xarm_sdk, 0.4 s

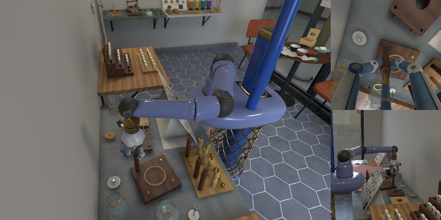R 534 276 157, 0 0 -100, -100 -4 0, 16, tips 0 -16 146, 13 8 146, -15 8 146. Base. Camera 522 784 815, -17 -75 -64, -98 20 2
arm.set_servo_cartesian([534.3, 276.4, 156.8, 180.0, 0.1, -87.5])
arm.set_gripper_position(97)
arm.move_thumb(0.0, -16.4, 146.1)
arm.move_index(12.9, 7.9, 145.7)
arm.move_middle(-14.9, 8.0, 146.4)
base.move(0.0, 0.0, 0.0)

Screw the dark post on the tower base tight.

arm.set_servo_cartesian([534.4, 277.6, 157.3, 179.6, -0.1, -87.3])
arm.set_gripper_position(7)
arm.move_thumb(0.0, -10.2, 143.5)
arm.move_index(4.8, 5.6, 141.7)
arm.move_middle(-6.9, 1.6, 141.8)
